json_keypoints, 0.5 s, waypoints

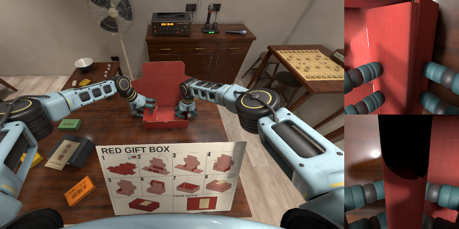R 575 -74 -5, 1 0 -100, -6 100 0, 4, tips 19 -10 107, 19 10 107, -19 10 107, -19 -10 107. L 562 126 46, 3 -43 -90, -6 90 -44, 36, tips 18 27 112, 19 -25 111, -19 -26 112, -19 27 112. Base. Head 0 53. Camera 122 3 606, 61 0 -79, 0 -100 0
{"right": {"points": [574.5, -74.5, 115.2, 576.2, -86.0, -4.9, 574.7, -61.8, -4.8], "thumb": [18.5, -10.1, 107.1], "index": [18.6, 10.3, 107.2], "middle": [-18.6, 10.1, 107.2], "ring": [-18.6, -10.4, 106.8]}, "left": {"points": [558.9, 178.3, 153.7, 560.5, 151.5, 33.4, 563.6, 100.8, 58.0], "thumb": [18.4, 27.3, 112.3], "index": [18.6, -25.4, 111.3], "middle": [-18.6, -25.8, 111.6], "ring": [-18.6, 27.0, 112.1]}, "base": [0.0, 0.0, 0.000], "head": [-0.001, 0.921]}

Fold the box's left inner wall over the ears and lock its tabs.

{"right": {"points": [573.5, -75.1, 99.9, 574.7, -84.7, -20.1, 573.4, -64.7, -20.1], "thumb": [18.5, -7.7, 106.5], "index": [18.6, 6.1, 105.1], "middle": [-18.6, 5.8, 105.3], "ring": [-18.6, -6.3, 105.3]}, "left": {"points": [562.4, 147.3, 141.4, 562.0, 157.1, 19.3, 565.4, 108.5, 25.2], "thumb": [18.4, 22.8, 108.6], "index": [18.6, -20.4, 107.9], "middle": [-18.6, -21.0, 108.3], "ring": [-18.6, 20.4, 109.0]}, "base": [0.0, -0.1, 0.000], "head": [-0.002, 0.921]}
